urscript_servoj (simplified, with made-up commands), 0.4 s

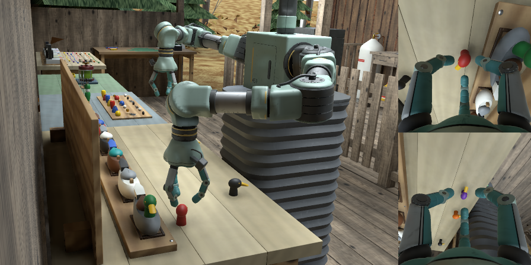R joints 111 77 -102 130 -119 114 23, 340 -361 183, 0 0 -100, -99 13 0, 47, tips 0 -31 147, 27 16 147, -27 16 147. L joints 81 56 -86 90 -128 104 37, 518 376 74, 0 0 -100, 81 59 0, 46, tips 0 32 146, 27 -15 147, -27 -16 146. Torso joints 402. Base. Camera 830 1241 507, -36 -89 -28, -93 36 4
right: servoj([1.9343, 1.3418, -1.7790, 2.2758, -2.0720, 1.9907, 0.4028])
right: rq_move(170)
right: set_thumb([0.000, -0.031, 0.147])
right: set_index([0.027, 0.016, 0.147])
right: set_middle([-0.027, 0.016, 0.147])
left: servoj([1.4100, 0.9816, -1.4957, 1.5648, -2.2380, 1.8215, 0.6444])
left: rq_move(172)
left: set_thumb([0.000, 0.032, 0.146])
left: set_index([0.027, -0.015, 0.147])
left: set_middle([-0.027, -0.016, 0.146])
set_torso([0.402])
set_base([0.000, 0.000, 0.0000])

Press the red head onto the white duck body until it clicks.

right: set_thumb([0.000, -0.032, 0.147])
left: servoj([1.3171, 0.9618, -1.4835, 1.5235, -2.2369, 1.7279, 0.6682])
set_base([0.000, 0.000, -0.0003])
